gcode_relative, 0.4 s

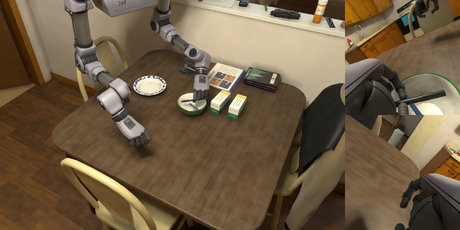R 419 -239 866, 4 4 -100, 95 31 5, 15, tips 16 26 109, 23 67 110, 5 43 74, -11 40 66, -27 37 59. L 309 164 817, 9 -22 -97, -78 59 -21, 0, tips 17 -34 107, 21 -52 110, 5 -45 62, -12 -43 56, -28 -40 51. Base. Camera 1155 -621 1752, -59 45 -67, 61 80 0

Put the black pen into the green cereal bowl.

T1 G91 G1 X0.0 Y0.0 Z0.0 A0.0 B0.0 C0.0 S14.7
T2 G91 G1 X-0.2 Y-0.2 Z-14.8 A0.0 B0.0 C0.0 S0.2
